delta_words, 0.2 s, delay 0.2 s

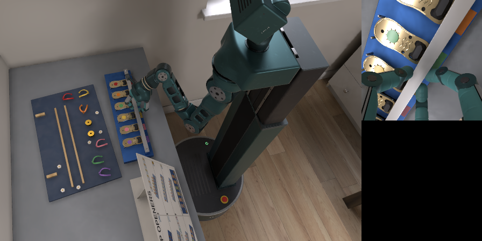R -107 1089 677, -20 98 -7, 94 21 26, 18, tips 0 -22 153, 12 7 150, -14 8 150. Base. Camera 1135, 7 87 49, 100 -9 0

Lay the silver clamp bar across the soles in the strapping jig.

R down 2 tipaway 0 open 6t500498499i503502501m497502501 B500500500
